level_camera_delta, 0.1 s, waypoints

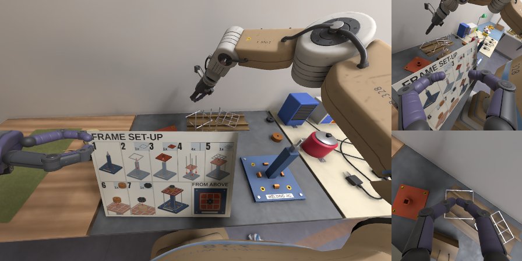R 7 353 551, -31 85 42, 80 0 59, 0, tips 0 -9 146, 0 5 146. L -201 203 162, 78 41 47, 61 -31 -73, 40, tips 0 29 130, 0 -28 130. Base. Camera 506, 0 72 69, 100 0 0

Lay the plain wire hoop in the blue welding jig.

R501531504500500500617t500439501i500568500 L500500499500500500500t500500500i500500499 B500500500
